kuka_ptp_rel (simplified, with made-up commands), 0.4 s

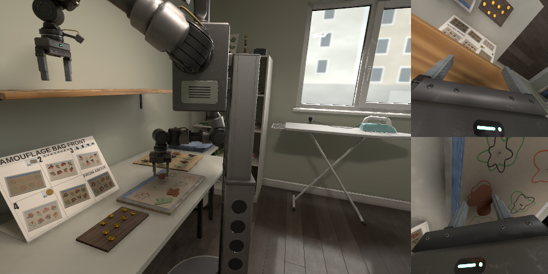R joints -22 0 -7 118 -21 -97 -69, 260 -196 57, 0 0 -100, -99 -10 0, 55. L joints 125 8 -113 84 -78 36 163, 550 100 540, 0 0 -100, 0 100 0, 110. Torso joints 878. Base. Camera 14 881 524, 1 -97 -23, -100 -2 2

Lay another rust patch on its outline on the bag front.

R: PTP_REL {A1 0.13, A2 1.49, A3 -1.28, A4 -2.50, A5 -0.41, A6 2.66, A7 1.76}
R: GRIP(45.9)
